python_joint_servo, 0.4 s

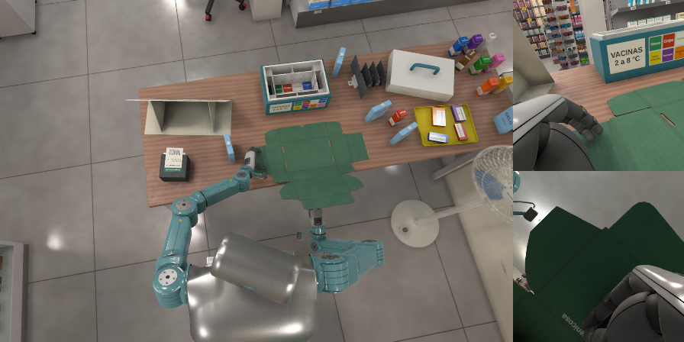R joints 21 47 -90 83 85 97 -36, 387 -287 832, 97 1 -24, 24 0 97, 0, tips 14 39 123, 21 48 125, 4 49 125. L joints 62 4 -95 60 7 -39 120, 581 -76 797, 18 -51 -84, -98 -19 -9, 60, tips 21 -13 124, 21 -89 126, 6 -87 124. Torso joints 332. Base. Camera 73 -11 2278, 29 -3 -96, -8 -100 0
right.servo_j([0.361, 0.825, -1.577, 1.445, 1.477, 1.694, -0.625])
right.gripper.move(0.000)
right.move_thumb(0.014, 0.039, 0.123)
right.move_index(0.021, 0.048, 0.125)
right.move_middle(0.004, 0.049, 0.125)
left.servo_j([1.087, 0.063, -1.663, 1.046, 0.122, -0.679, 2.099])
left.gripper.move(0.060)
left.move_thumb(0.021, -0.013, 0.124)
left.move_index(0.021, -0.089, 0.126)
left.move_middle(0.006, -0.087, 0.124)
torso.move(0.332)
base.move(0.000, 0.000, 0.000)

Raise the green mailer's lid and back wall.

right.servo_j([0.459, 0.824, -1.531, 1.458, 1.558, 1.531, -0.629])
right.move_thumb(0.015, 0.042, 0.123)
right.move_index(0.022, 0.049, 0.125)
left.servo_j([1.067, 0.038, -1.673, 0.989, 0.125, -0.650, 2.096])
left.gripper.move(0.069)
left.move_thumb(0.015, -0.006, 0.124)
left.move_middle(0.004, -0.089, 0.125)
